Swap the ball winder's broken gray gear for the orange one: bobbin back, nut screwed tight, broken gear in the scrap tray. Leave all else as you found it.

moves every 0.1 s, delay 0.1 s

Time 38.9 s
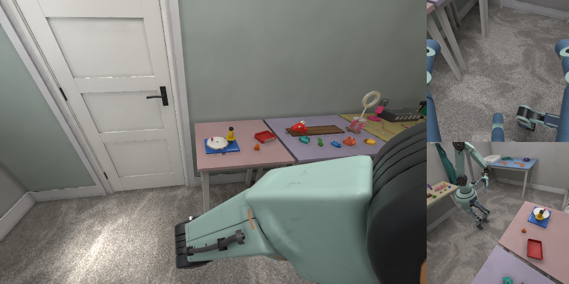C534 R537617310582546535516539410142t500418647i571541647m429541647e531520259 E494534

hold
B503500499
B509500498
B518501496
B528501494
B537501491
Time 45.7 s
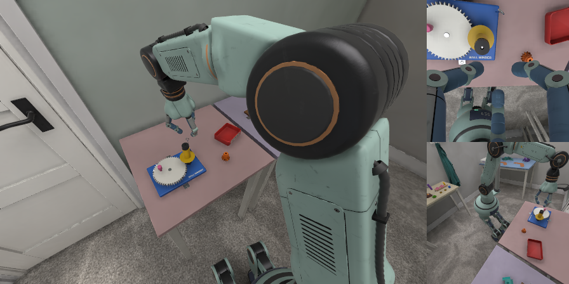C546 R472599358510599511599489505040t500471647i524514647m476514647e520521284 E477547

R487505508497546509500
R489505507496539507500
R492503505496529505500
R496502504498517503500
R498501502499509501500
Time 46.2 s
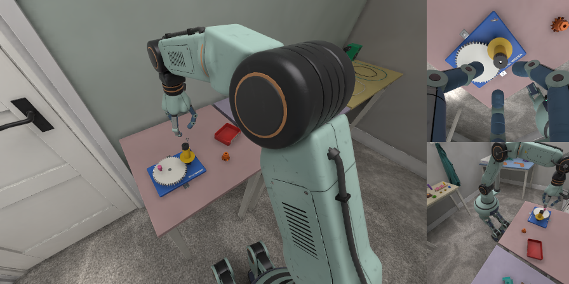C546 R466601361501600500579500438041t500471647i525514647m475514647e516526291 E477547

hold
hold
hold
R501506498
R502513495500501500500
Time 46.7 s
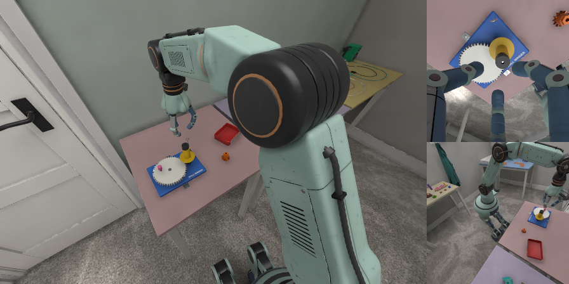C546 R466602362500600500575500434041t500471647i525514647m475514647e516527292 E477547

R503522493500502500500
R504528492
R504530494500501500500
R502527496
R501521498
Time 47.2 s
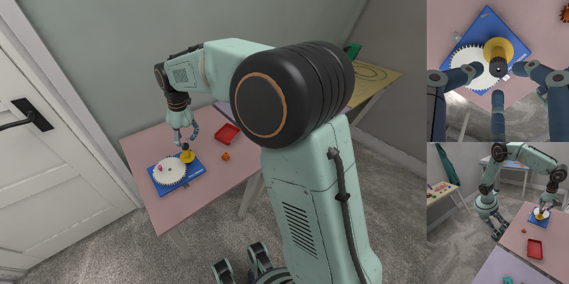C546 R467615358500600500574500433041t500471647i525514647m475514647e516526292 E477547

R500514500
R500507500
hold
R500500500
hold
Rt500505500i495497500m505497500
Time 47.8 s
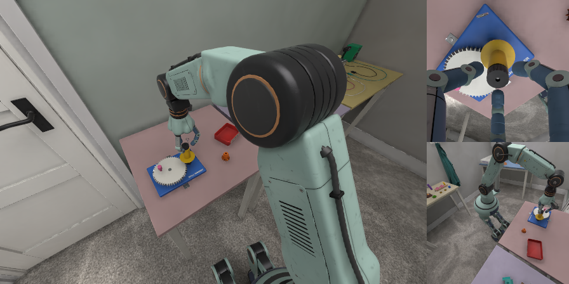C546 R467620358500600500574500433041t500471647i525514647m475514647e516527293 E477547

R500501500
R500502500t500505500
R500503500500499500500t500505500i495497500m505497500
R500503500t500505500i495497500m505497500
R500501499500498500500t500505500i495497500m505497500
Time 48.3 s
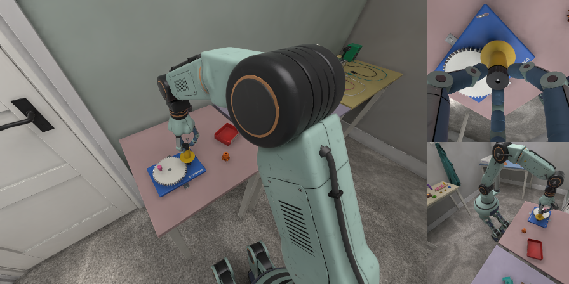C546 R467621358500600500574500433028t500478647i519511647m481511647e516528293 E477547

R500500500500497500500t500505500i495497500m500500499
R500500500500496500500t500506497i492495496m509495496
R500501500500494500500t500517491i478488486m522487486
R500501500500492500500t500525485i469482476m533482477
R500500500500491500500t500520489i475485483m527486483
